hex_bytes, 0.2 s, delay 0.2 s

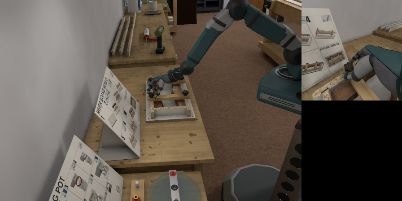R -36 671 1104, -54 74 -40, -60 0 80, 27, tips 16 18 125, 15 76 125, 6 43 74. Base. Camera 732, -4 54 84, 100 7 0

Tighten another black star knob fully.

8068018018406F26F2B89800800800800800800800800800800800800
